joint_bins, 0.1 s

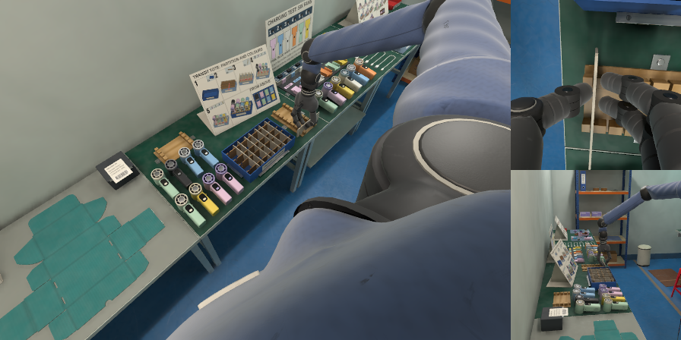R joints 79 72 -114 80 -59 2 93, 601 -768 866, -6 -1 -100, 99 9 -6, 7, tips 0 -15 176, 15 14 178, -15 14 178. Torso joints 917. Base. Camera 110 -57 1720, 43 -35 -83, -64 -77 0

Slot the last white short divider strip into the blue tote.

128 128 128 128 128 128 128 6 128 131 128 128 125 128 128 125 128 128 128 128 128
